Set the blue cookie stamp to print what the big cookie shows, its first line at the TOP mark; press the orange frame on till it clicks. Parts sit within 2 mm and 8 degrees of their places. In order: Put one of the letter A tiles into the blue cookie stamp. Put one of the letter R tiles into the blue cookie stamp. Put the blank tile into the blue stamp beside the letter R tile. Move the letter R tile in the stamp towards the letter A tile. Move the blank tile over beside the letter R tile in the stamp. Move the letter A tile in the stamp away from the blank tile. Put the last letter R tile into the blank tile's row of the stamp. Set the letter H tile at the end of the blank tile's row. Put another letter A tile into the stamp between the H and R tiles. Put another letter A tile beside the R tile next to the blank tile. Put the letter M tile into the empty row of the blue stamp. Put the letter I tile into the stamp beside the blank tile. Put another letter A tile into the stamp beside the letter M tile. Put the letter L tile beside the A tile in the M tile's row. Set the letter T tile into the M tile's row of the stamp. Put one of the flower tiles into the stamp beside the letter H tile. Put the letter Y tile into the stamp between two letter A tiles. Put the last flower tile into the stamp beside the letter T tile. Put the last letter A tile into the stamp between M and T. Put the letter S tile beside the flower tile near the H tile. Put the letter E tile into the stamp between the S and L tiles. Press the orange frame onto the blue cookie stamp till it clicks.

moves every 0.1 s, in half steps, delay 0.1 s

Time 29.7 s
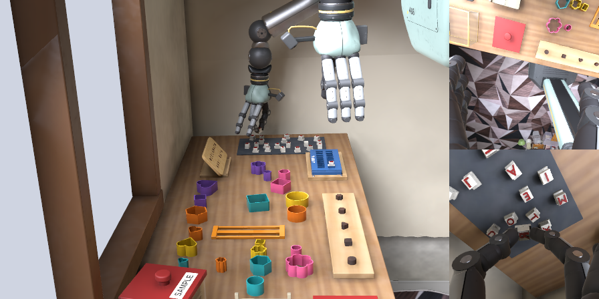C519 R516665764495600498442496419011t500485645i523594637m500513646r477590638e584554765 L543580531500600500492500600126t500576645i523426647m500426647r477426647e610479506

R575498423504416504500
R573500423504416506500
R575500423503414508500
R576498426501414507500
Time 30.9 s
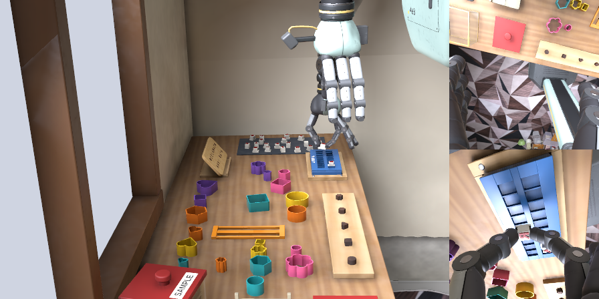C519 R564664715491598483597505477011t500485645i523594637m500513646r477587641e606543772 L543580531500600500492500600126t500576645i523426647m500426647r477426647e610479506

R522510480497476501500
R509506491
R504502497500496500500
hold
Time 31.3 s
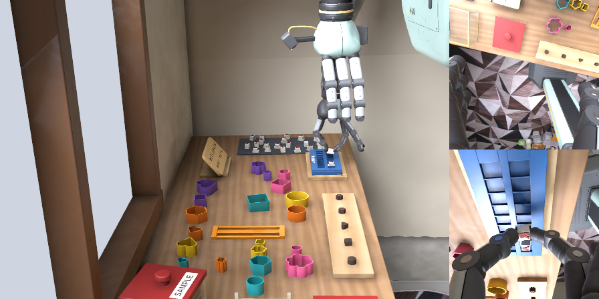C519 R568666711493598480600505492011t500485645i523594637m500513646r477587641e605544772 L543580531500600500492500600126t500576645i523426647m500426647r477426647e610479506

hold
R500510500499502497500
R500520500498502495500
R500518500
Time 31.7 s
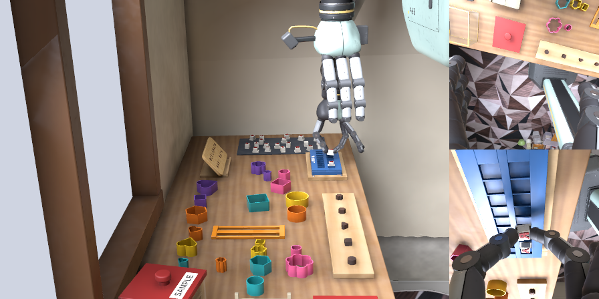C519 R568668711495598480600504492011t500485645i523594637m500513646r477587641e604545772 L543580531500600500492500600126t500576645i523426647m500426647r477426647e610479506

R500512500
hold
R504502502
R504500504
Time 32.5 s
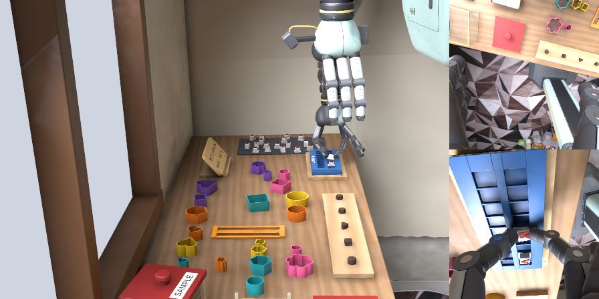C519 R568671711500599489600499491011t500485645i523594637m500513646r477587641e600550770 L544579531500600500492500600126t500576645i523426647m500426647r477426647e610479506

Rt500499500i500501500m500501500
Ri500501500
Rt500498500i500501500m500500499
Rt500498500m500500499
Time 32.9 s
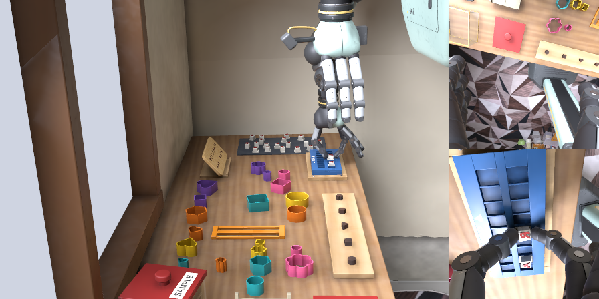C519 R568671711504600497600496491013t500485644i523594636m500515647r477587641e593556768 L543580531500600500492500600126t500576645i523426647m500426647r477426647e610479506

Rt500496501m500503500
Rt500495500
Rt500495501m500502500
Rt500495501
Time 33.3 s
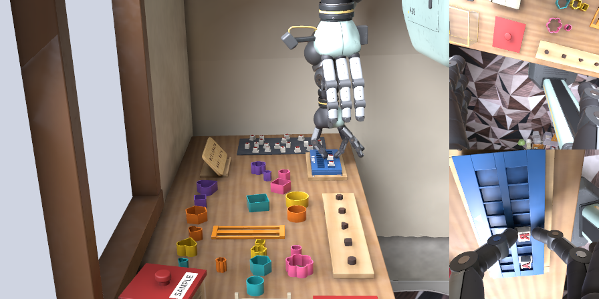C519 R568671711504600497600496491017t500483644i523594637m500517646r477587641e593556767 L543580531500600500492500600126t500576645i523426647m500426647r477426647e610479506

Rt500495501
hold
R500498500
R500494500
R500492500
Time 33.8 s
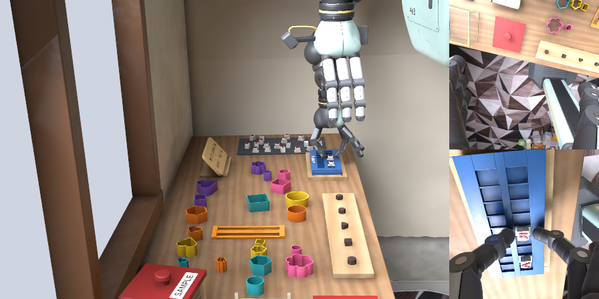C519 R567671711504600497600496491021t500479645i523594637m500518646r477587641e593556767 L543580531500600500492500600126t500576645i523426647m500426647r477426647e610479506

Rt500501500i500504497r500508495
Rt500502500i500505496m500501500r500511492
Rr500512491
Ri500504496r500509493
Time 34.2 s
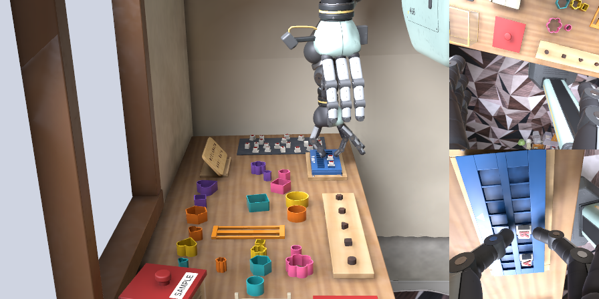C519 R567670711504600497600496491021t500479645i523597634m500518646r477594635e593555768 L543580531500600500492500600126t500576645i523426647m500426647r477426647e610479506

R503496499i500504496
R503484499r500503497
R501474503500504500500i500502498
R495478518500516500500i500505496r500501499
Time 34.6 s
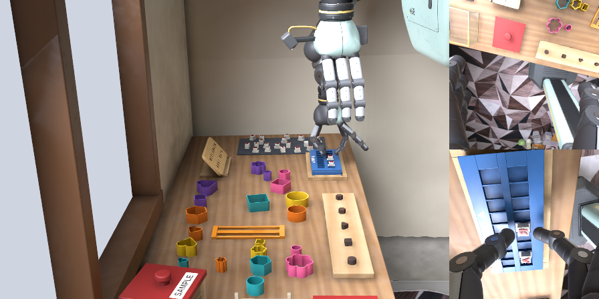C519 R567668711504600497600496491021t500480645i523597634m500518646r477601630e594555768 L543580531500600500492500600126t500576645i523426647m500426647r477426647e610479506

R493488537502532501500
R487496556502552501500
R481498573500568500500
R479498581500574500500i500502498
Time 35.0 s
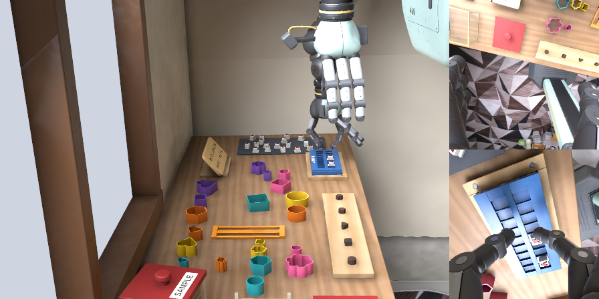C519 R565666720503600497592496462021t500480645i523601631m500518646r477602629e598550770 L543580531500600500492500600126t500576645i523426647m500426647r477426647e610479506

R480498584500576500500
R478498583500576500500
R479498581501574498500i500502498
R480498580501572498500
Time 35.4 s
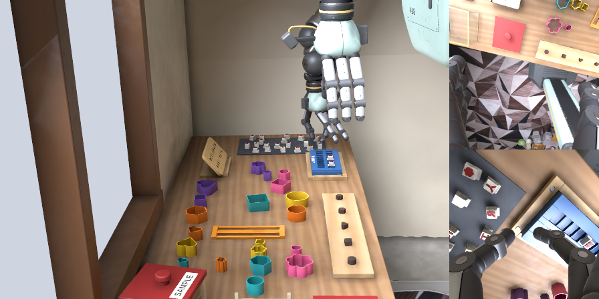C519 R560666739502600496556495417021t500480645i523601631m500518646r477602629e605543772 L543580531500600500492500600126t500576645i523426647m500426647r477426647e610479506

R481500578500570500500i500503497
R483504570500564500500
R485510555500552500500
R492520538500534500500
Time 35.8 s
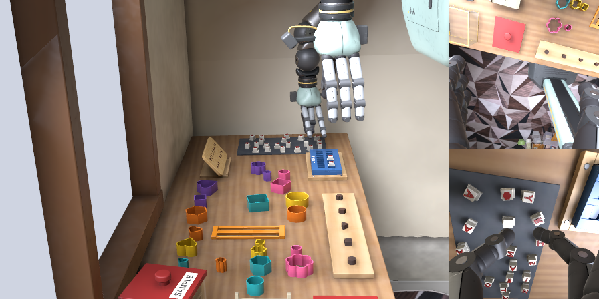C519 R555667755500600495509495401021t500480645i523601631m500518646r477602629e607541772 L543580531500600500492500600126t500576645i523426647m500426647r477426647e610479506

R496528521500518500500
R498518508502508501500
hold
R504498497500500500500
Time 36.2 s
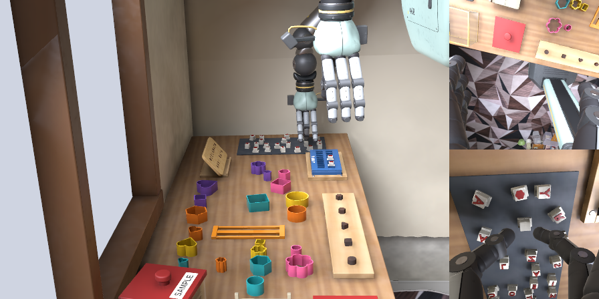C519 R554671759500600495496495400021t500480645i523601631m500518646r477602629e605543772 L543580531500600500492500600126t500576645i523426647m500426647r477426647e610479506

hold
hold
R502512496500502500500
R500524496
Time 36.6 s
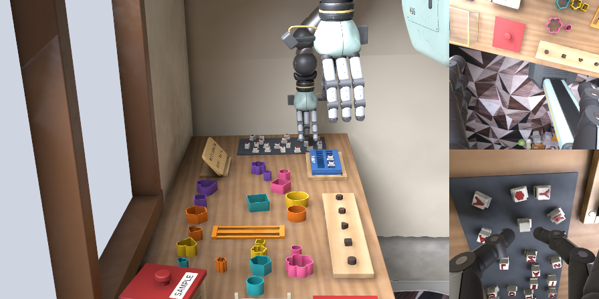C519 R554671759500600495496495400021t500480645i523601631m500518646r477602629e605543772 L543579531500600500492500600126t500576645i523426647m500426647r477426647e610479506

R502522496
R503514499t500502500i500502498m500499500
R501506498t500505500m500496500
hold
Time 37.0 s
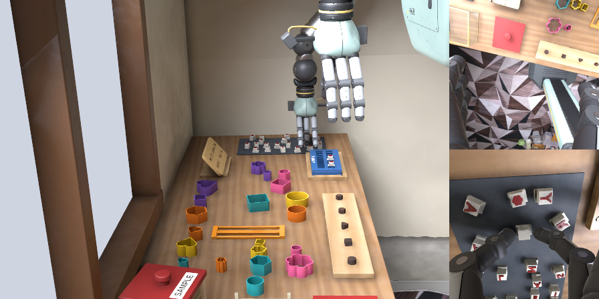C519 R554676759500600495495495400020t500481645i523600631m500518646r477602629e603546771 L543580531500600500492500600126t500576645i523426647m500426647r477426647e610479506

Rt500505500m500496500
Rt500502499m500498499
Rt500504499i500500499m500494498r500497503
Ri500497502r500495504
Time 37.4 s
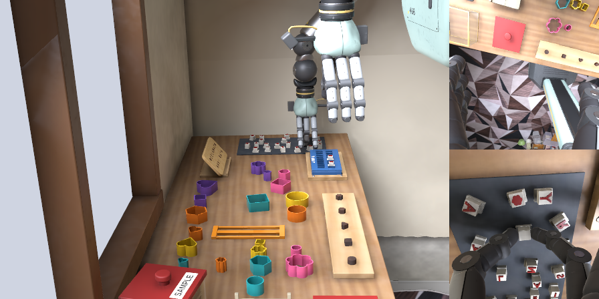C519 R554676759500600495495495400012t500485645i523600632m500515646r477602629e603546771 L543580531500600500492500600126t500576645i523426647m500426647r477426647e610479506

R503494499i500497503r500494505
R503488499i500498501r500494505
R501476498t500504499r500494505
R502466496499498502500i500499501r500493505
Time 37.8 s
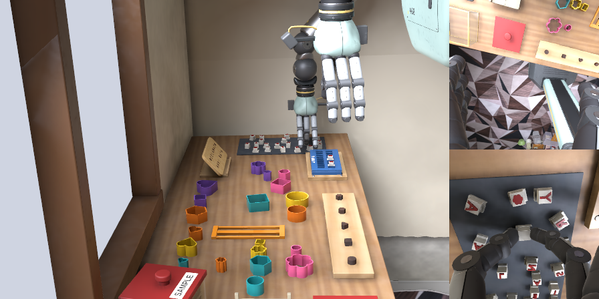C519 R554675759500600495495495400011t500485645i523594636m500514646r477597634e603546771 L543580531500600500492500600126t500576645i523426647m500426647r477426647e610479506

R508454484501486503500i500495504m500494499r500494504
R514450464503468504500
R518462446503446508500i500499500m500494498r500496502
R525480432502432510500
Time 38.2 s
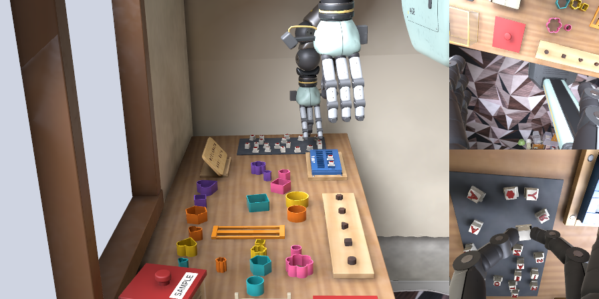C519 R556665754498600496512496401011t500485645i523590639m500514647r477589639e607540772 L543579531500600500492500600126t500576645i523426647m500426647r477426647e610479506

R526492426502424510500
R526498426499424511500i500497502
R526500426496426512500i500495503
R525498428496424512500
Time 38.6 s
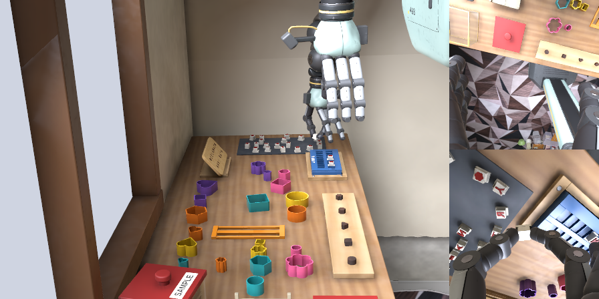C519 R561664738493600493564499423011t500485645i523590638m500514646r477587640e610538772 L543580531500600500492500600126t500576645i523426647m500426647r477426647e610479506

R525498428495424511500
R523500429494426508500
R520502438495436506500
R516504450493448505500
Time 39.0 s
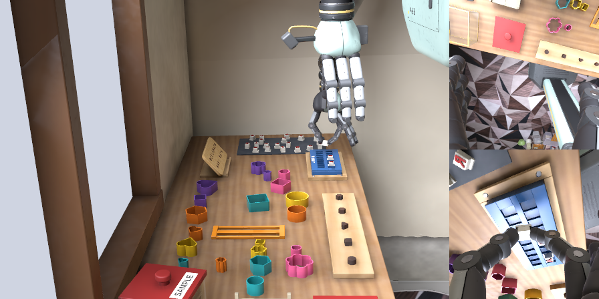C519 R566664722492599485595503469011t500485645i523587640m500514646r477587640e609539772 L543580531500600500492500600126t500576645i523426647m500426647r477426647e610479506

R513508466494464504500
R510512480496480503500
R505508491499490502500
hold
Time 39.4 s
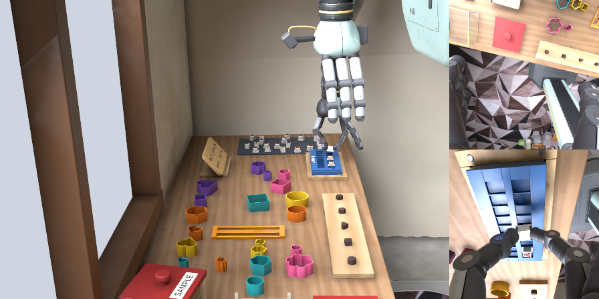C519 R568666715493598480600505492011t500485645i523587640m500514646r477587640e607542772 L543580531500600500492500600126t500576645i523426647m500426647r477426647e610479506

hold
hold
R500508500
R500518500498502499500
R502518501
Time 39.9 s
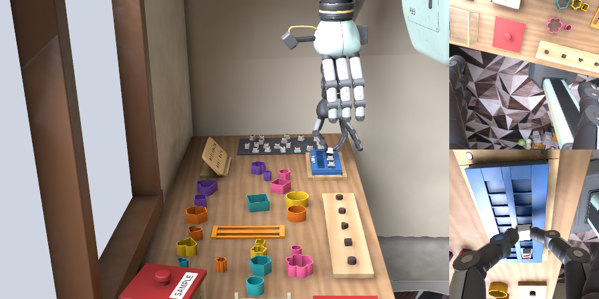C519 R568667715493598480600505493011t500485645i523587640m500514646r477587640e606543772 L543580531500600500492500600126t500576645i523426647m500426647r477426647e610479506

R502510501
R502506501
hold
R504500502
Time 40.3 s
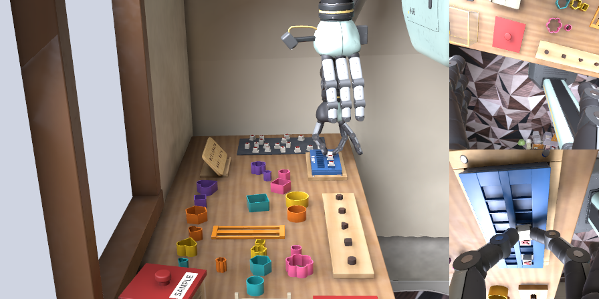C519 R568670715494598479600505492011t500485645i523587640m500514646r477587640e605545772 L543580531500600500492500600126t500576645i523426647m500426647r477426647e610479506

R505500503504500497500
R504504497522502488500
R496506489536502482500t500503499m500496499
R493502492527500487500t500501500m500499500
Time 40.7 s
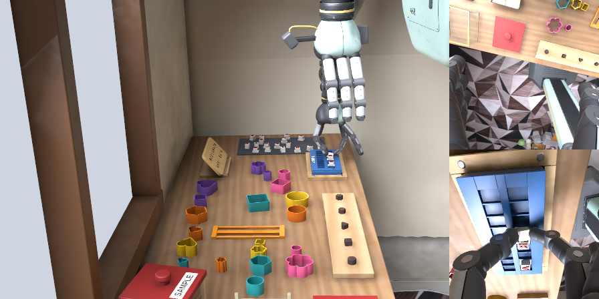C519 R568671715499599489600500491011t500485645i523587640m500513646r477587640e603548771 L544579531500600500492500600126t500576645i523426647m500426647r477426647e610479506

R496500498512500495500t500499500m500501500
hold
Rt500498500m500500499
Rt500498500m500501500
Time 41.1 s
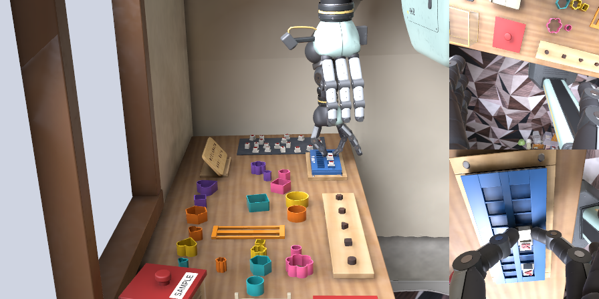C519 R568671715503600497600497491013t500485645i523587640m500515647r477587640e597554769 L543580531500600500492500600126t500576645i523426647m500426647r477426647e610479506

Rt500496500m500503500
Rt500495500m500503500
Rm500502500
Rt500495501
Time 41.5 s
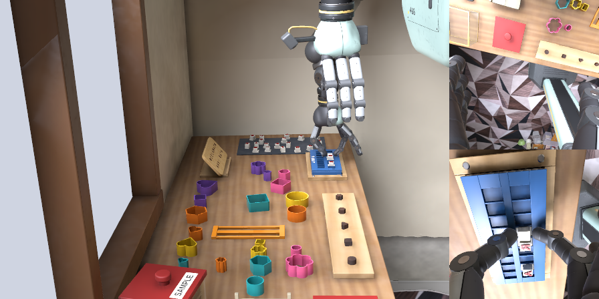C519 R568671715503600498600496491018t500482644i523587640m500518646r477587640e597555769 L543580531500600500492500600126t500576645i523426647m500426647r477426647e610479506

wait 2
R501498498
R501496498
R503492499
Rt500501500i500507496r500507496
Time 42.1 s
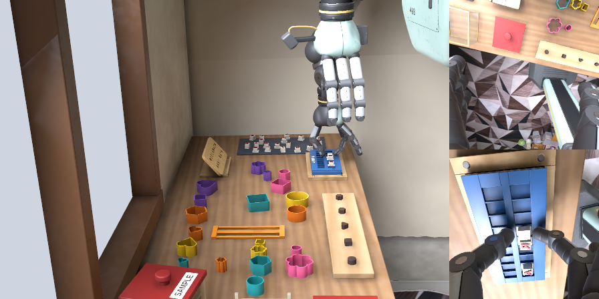C519 R568671715503600498600496491021t500479645i523587640m500518646r477587640e597555769 L543580531500600500492500600126t500576645i523426647m500426647r477426647e610479506

R502496501i500511493r500510493
Ri500512492r500511492
Ri500508493r500509493
R501496498i500505495
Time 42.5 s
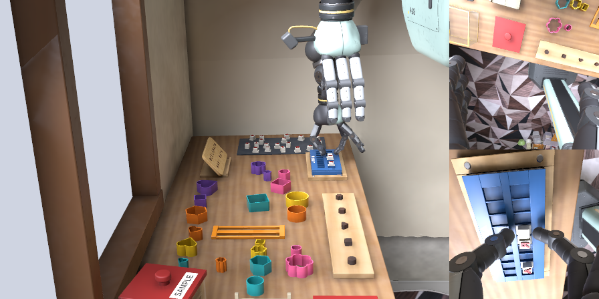C519 R568670715503600498600496491021t500479645i523597634m500518646r477595635e597554769 L543580531500600500492500600126t500576645i523426647m500426647r477426647e610479506

R501484498i500504496r500504497
R501474498t500502500m500499500r500503498
R502474492t500504499i500504497m500496499r500501500
R502482487503500499500t500501500i500505496m500499500r500501500
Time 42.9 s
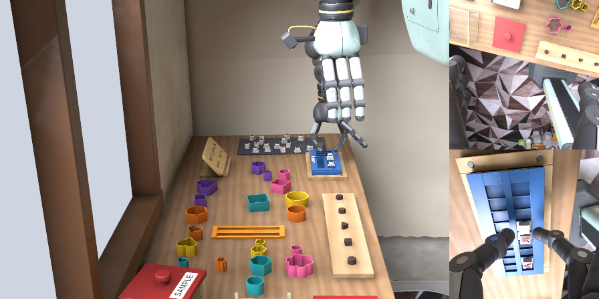C519 R568667715503600498600497491020t500480645i523598633m500518646r477602630e598553769 L543580531500600500492500600126t500576645i523426647m500426647r477426647e610479506

R500492482504500497500
R498500481504500497500
R499506484
R502506492501498498500
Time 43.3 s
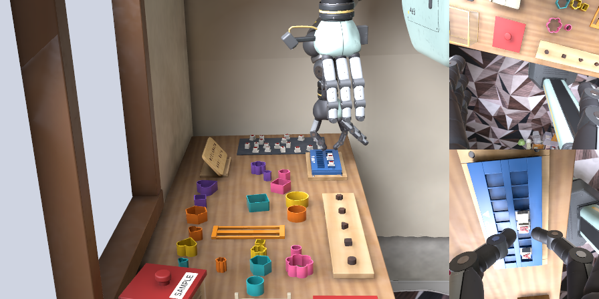C519 R567665712504600499599496491017t500481645i523601630m500516646r477602630e595555768 L543580531500600500492500600126t500576645i523426647m500426647r477426647e610479506

R504504497
hold
hold
hold
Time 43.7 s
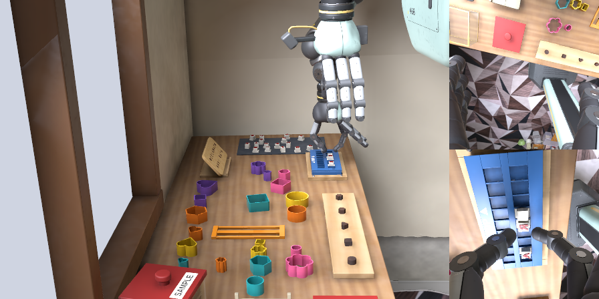C519 R567666710506600500600494492017t500481645i523601630m500516646r477602630e593557767 L543580531500600500492500600126t500576645i523426647m500426647r477426647e610479506

R504502497500506504500
R504508497501512507500
R503516499
R503522499
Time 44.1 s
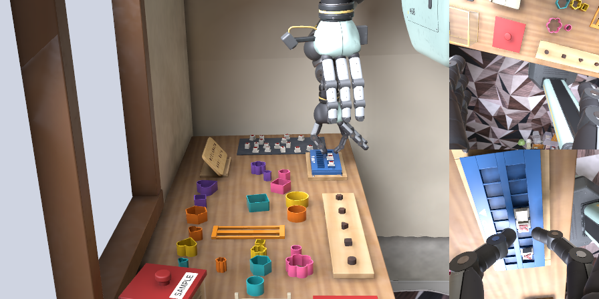C519 R567668710503600500599497487017t500481645i523602630m500516646r477602630e594557768 L543580531500600500492500600126t500576645i523426647m500426647r477426647e610479506

R501518498
R500510500
R500504500
R503502499t500502500m500499500
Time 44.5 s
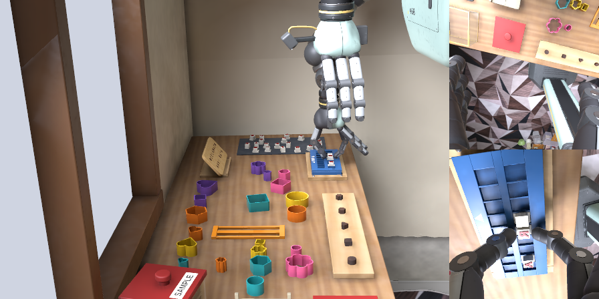C519 R567671710503600500599497487017t500481645i523602630m500516646r477602630e594559767 L543580531500600500492500600126t500576645i523426647m500426647r477426647e610479506

Rt500505500m500496500
Rt500503499i500500499m500496499r500500499
Rt500504498i500497502m500495498r500497502
R503500499i500495504r500496504
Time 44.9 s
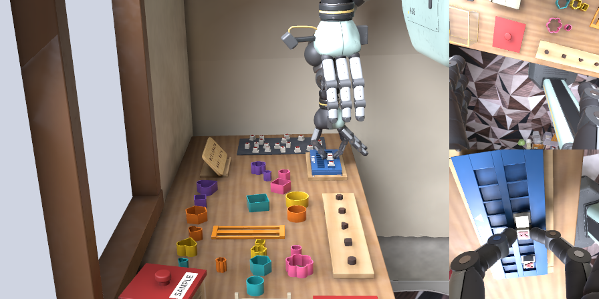C519 R567671710502600500599498487014t500482645i523600631m500514646r477600631e594559767 L543580531500600500492500600126t500576645i523426647m500426647r477426647e610479506

Ri500497503r500497503
Ri500499501r500498501
hold
Ri500499500r500499501
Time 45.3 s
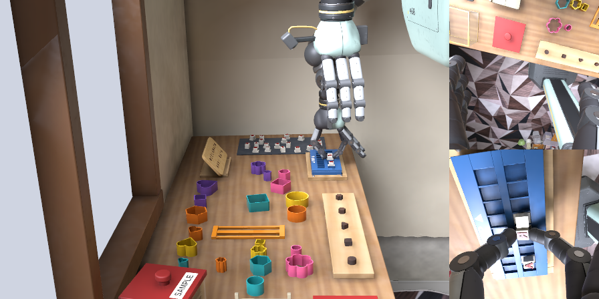C519 R567672710502600500599498487013t500482645i523595636m500512645r477593637e594559767 L543580531500600500492500600126t500576645i523426647m500426647r477426647e610479506

hold
R503498499i500499500
R503494499i500495503
R503490499i500494504
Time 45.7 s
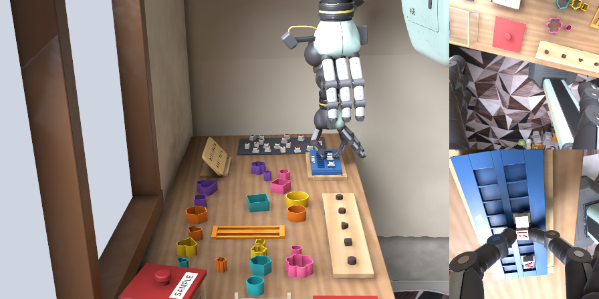C519 R567672710502600500599498487013t500482645i523593637m500512645r477593637e594559767 L543580531500600500492500600126t500576645i523426647m500426647r477426647e610479506

R500486500t500504499
R500482500i500497502m500497499
R500480500
R503480499499500502500
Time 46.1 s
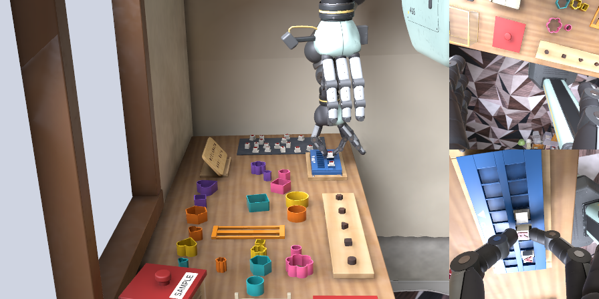C519 R567668710503600500599497487011t500484644i523587640m500513645r477594637e594558767 L543580531500600500492500600126t500576645i523426647m500426647r477426647e610479506

R504488496489498508500m500496499
R505496489478494513500
R506498488474492516500
R503498490476492517500
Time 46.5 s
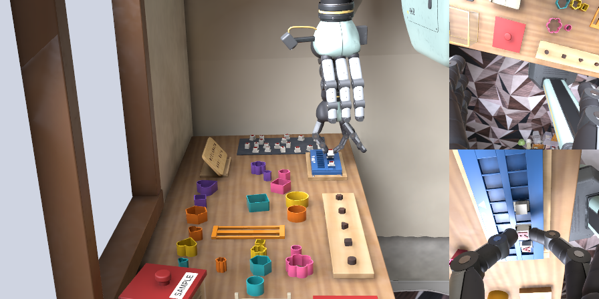C519 R568666708496599490599503489011t500484644i523587641m500513645r477594637e599552770 L543580531500600500492500600126t500576645i523426647m500426647r477426647e610479506

R501498494486494511500
R501498498494498504500
hold
hold
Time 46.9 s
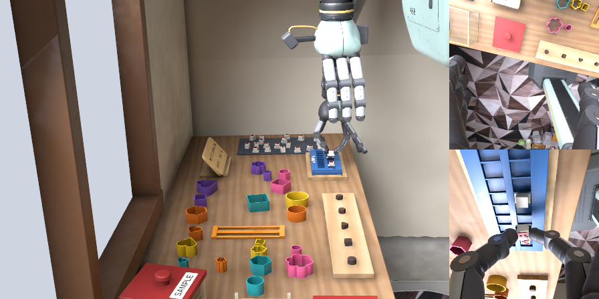C519 R568666707490598480599508492011t500484644i523587641m500513645r477594637e604546771 L543580531500600500492500600126t500576645i523426647m500426647r477426647e610479506

R504510497498506508500
R505520498497510514500
R506520501499506511500
R502512501500502504500
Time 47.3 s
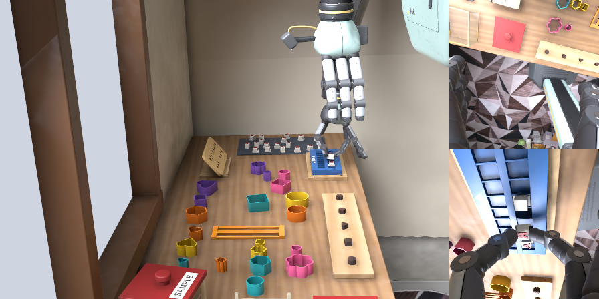C519 R568669707484597480598514488011t500484644i523587641m500513645r477594637e605546772 L543580531500600500492500600126t500576645i523426647m500426647r477426647e610479506

R501506498
R503502499
R506500501
R508500502503500499500
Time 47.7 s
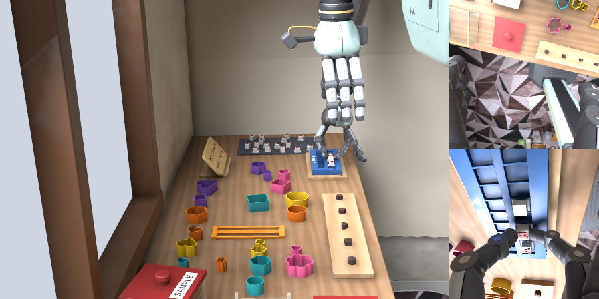C519 R568671707483596480598515487011t500484644i523587641m500513645r477594637e605547771 L543580531500600500492500600126t500576645i523426647m500426647r477426647e610479506

R504502496518502491500
R498504490534502481500
R492502494530502486500t500501500m500499500e442560477
R494500499t500500499m500501500
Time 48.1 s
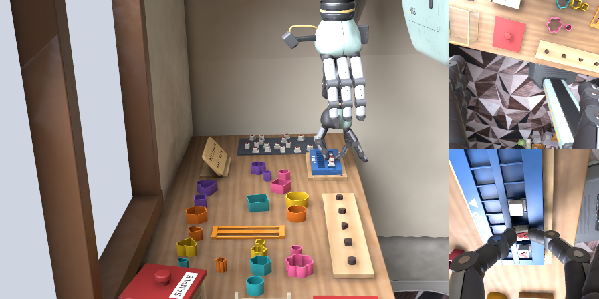C519 R568671706491599494599509488011t500483644i523587641m500512645r477594637e600554769 L543579531500600500492500600126t500576645i523426647m500426647r477426647e610479506

R499498502504500500500t500499500m500501500
Rm500501500
Rt500498500m500501500
hold
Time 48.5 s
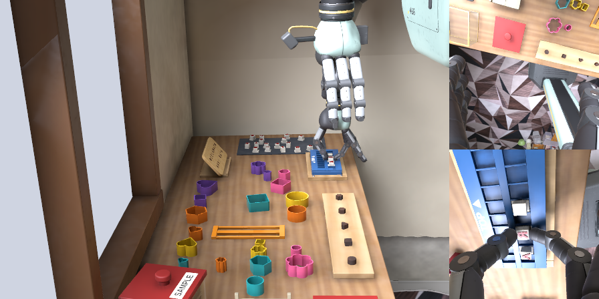C519 R568671706491600498599508488013t500483644i523587641m500514645r477594637e596557768 L543579531500600500492500600126t500576645i523426647m500426647r477426647e610479506

Rm500501500
R501498498i500506496m500502500r500504497
R501494498t500499501i500511493m500503501r500506495
R503492499i500512491m500503501r500505496
